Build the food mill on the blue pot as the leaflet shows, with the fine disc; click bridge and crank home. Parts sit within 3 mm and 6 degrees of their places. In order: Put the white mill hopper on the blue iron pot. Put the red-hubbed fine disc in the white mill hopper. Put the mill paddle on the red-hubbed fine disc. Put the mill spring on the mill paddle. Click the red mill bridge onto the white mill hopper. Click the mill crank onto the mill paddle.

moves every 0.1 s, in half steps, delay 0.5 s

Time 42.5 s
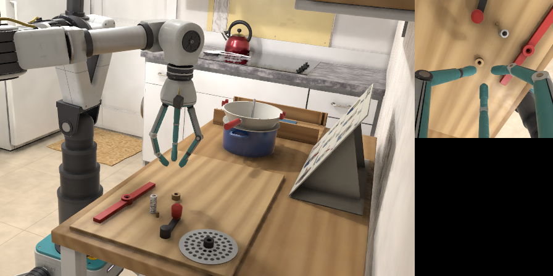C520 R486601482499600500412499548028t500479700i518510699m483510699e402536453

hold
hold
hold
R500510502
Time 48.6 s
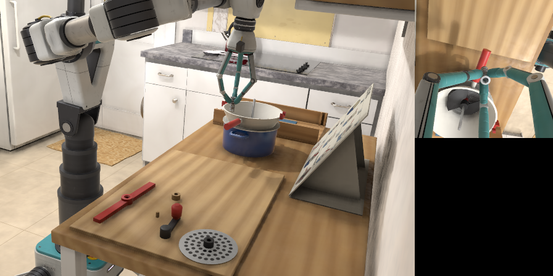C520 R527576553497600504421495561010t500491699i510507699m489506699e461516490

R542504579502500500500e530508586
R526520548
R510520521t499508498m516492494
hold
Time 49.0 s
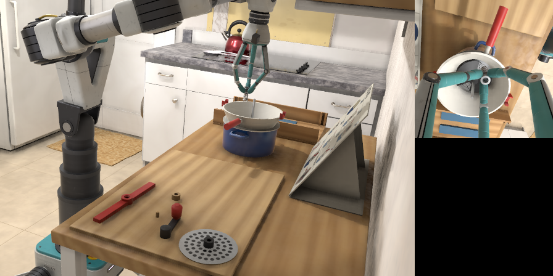C520 R539572573496600505421494561010t500491699i510507699m489506699e473514510

hold
hold
hold
hold
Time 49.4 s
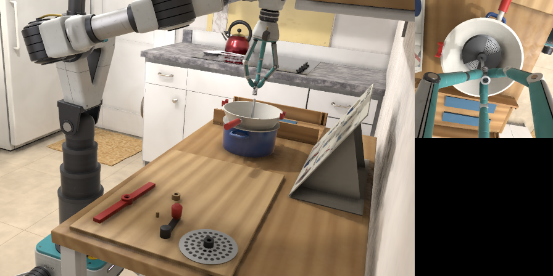C520 R547573588496600506421493561010t500491699i510507699m489506699e479514526

hold
R496504504496500496500
R494510504491500493500
R494514504
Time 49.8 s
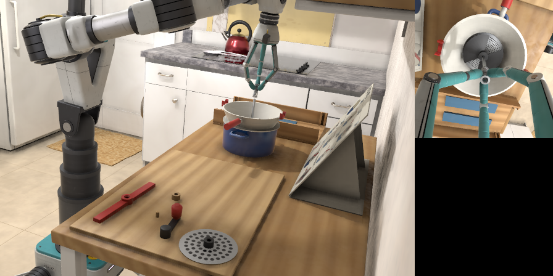C520 R547574588497600506421494561010t500491700i510507699m489507699e479515526

R496518504
R498530504
R498548504
R498562502
R498568502e507534489
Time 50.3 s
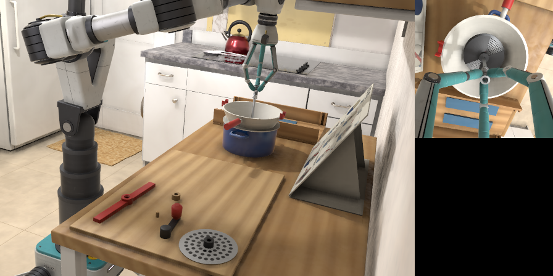C520 R547575588499600503421497561010t500491700i510507699m489507699e479515526

R498564502e507526491
R498556504
R498544504
R498532504500500498500
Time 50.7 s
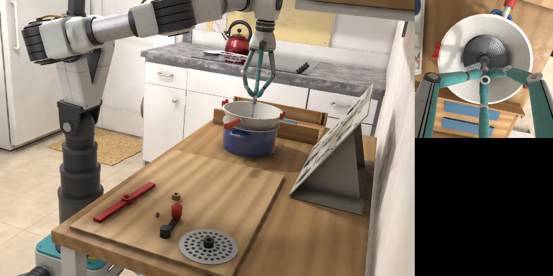C520 R547581588500600502421498561010t500491700i510507699m489507699e479517525

R498518502
hold
hold
hold
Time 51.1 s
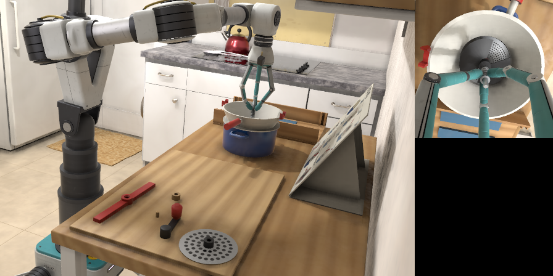C520 R547592588500600502421498561010t500491700i510507699m489507699e480522523

Rt500504499i493497498m508495497
Rt500501500i500500501m500500501
Rt500499500i501500500m499501500
Rt500498500i501501500m499501500
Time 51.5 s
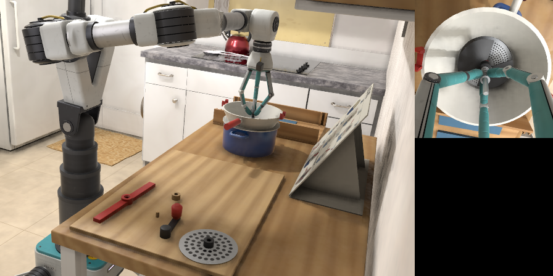C520 R547596589500600502421499561010t500491700i510507699m489507699e481524523

Ri502501499m499501499
Rt500497500i502501500m498501500
Rt500493500i505503500m495503500
Ri504502500m497502500
Ri502501500m499501500
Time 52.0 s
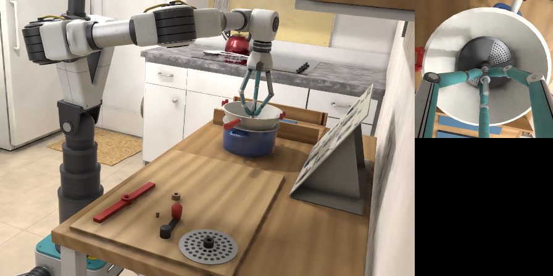C520 R547596588500600502421499561013t500490700i512507700m487508700e481524522

hold
R498486502
R498466502
R498434500t500494499i505502500m495502500
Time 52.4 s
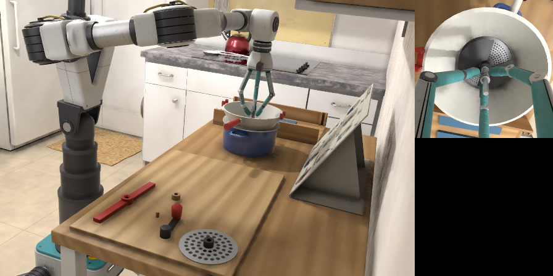C520 R547596588500600502421499561022t500484700i515510699m484509700e481524522

R494404498m495503500
R478400480500504500500t500495500i505502500e481450485
R454424445498510500500m498501500e466454442
R431462413498512502500e453472401
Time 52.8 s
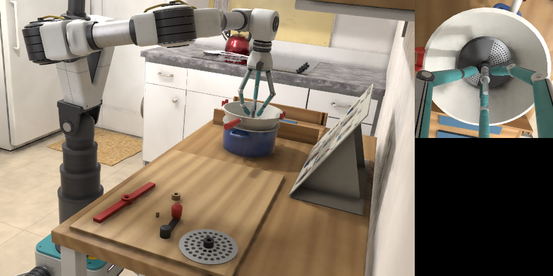C520 R547595588500600502421499561025t500482700i516510699m484510700e481524522

R418490396500514502500e445488382
R414506392500514502500e439502378
R414516392500514502500e431506381
R414520394498514502500
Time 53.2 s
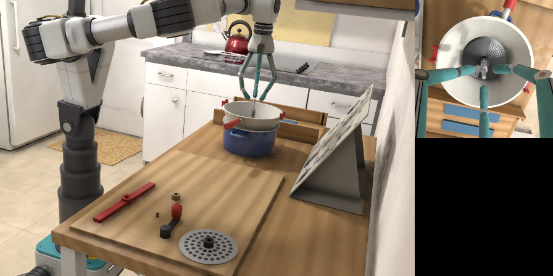C520 R545580587501600502421499562036t500476699i521512699m479512700e479518523

R416522396498514502500
R416522396498514502500
R416522396498514502500e411520404
R416524394498514502500e403520409
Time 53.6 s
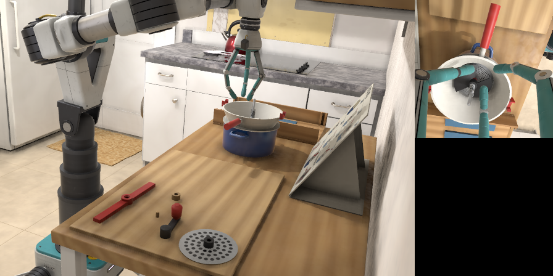C520 R532578569501600502427499568037t500475700i522512699m479512700e470514503

R416526396498514502500e397524413
R416530396498514502500e396528421
R418534398498514502500e390534426
R418538398500514502500e387536434
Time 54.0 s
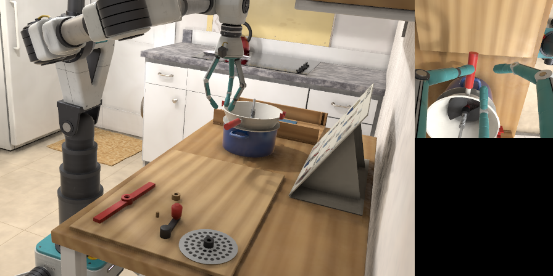C520 R518582550501600501433500574037t500475700i522512699m479512700e456516484

R418540400500514502500
R418540398498514502500
R418540398498514500500
R418540398498516500500
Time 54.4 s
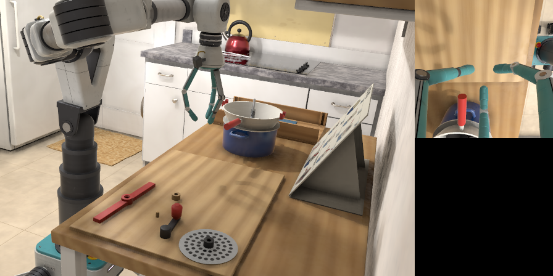C520 R503587531501600501439500580037t500475700i522512699m479512700e439520469

R418538398498516500500
R416538400498514502500e370540483
R418538400498514502500
R420540400498514500500
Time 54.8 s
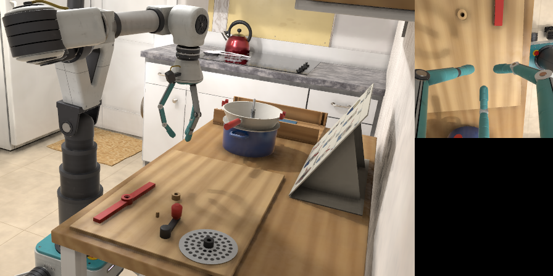C520 R489595513500600501446499584037t500475700i522512699m479512700e419526458

R423544403498514500500
R434546421498510500500
R456544447498508502500
R478536474
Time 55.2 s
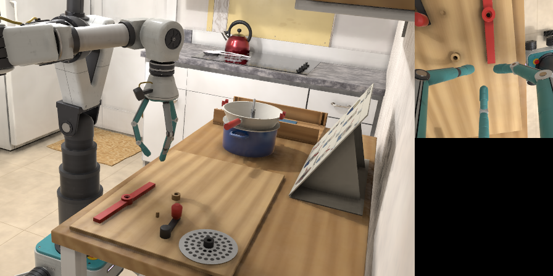C520 R475602495500600501454499589037t500475700i522512699m479512700e397535453

hold
hold
hold
hold
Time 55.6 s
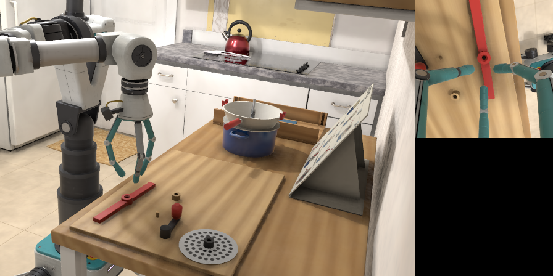C520 R463610479501600501461499592037t500475700i522512699m479512700e376542453

R498510504
R498524504
R498532504
R498532502
R500524502
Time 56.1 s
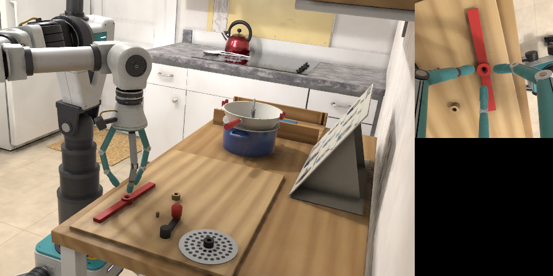C520 R461614476500600500462500593037t500475700i522512699m479512700e373543453

R500516502
hold
hold
hold
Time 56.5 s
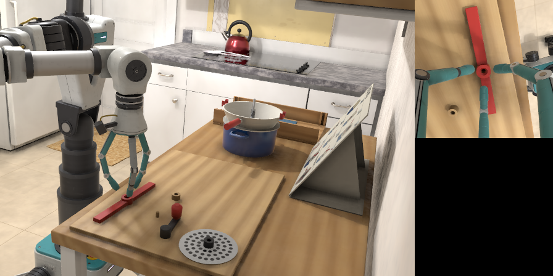C520 R461617476499600500462500593037t500475700i522512699m479512700e373544453

R498498502t500503500i498499500m503498500
Rt500505500i496498500m505497500
Rt500505500
Rt500505500i496498500m505497500
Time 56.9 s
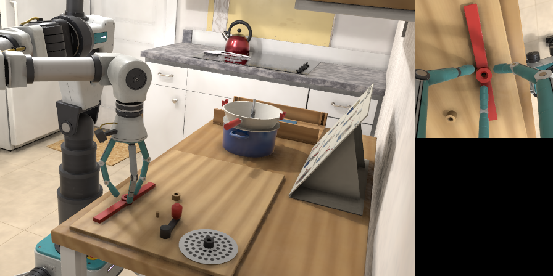C520 R461621476499600500462500592037t500475700i522512699m479512700e373545453

Rt500505500i496498500m505497500
Rt500505500i496498500
Rt500500499i496498500m500500499
Rt500506498i494497498m507496497
R498496504t500509497i492495497m511493496
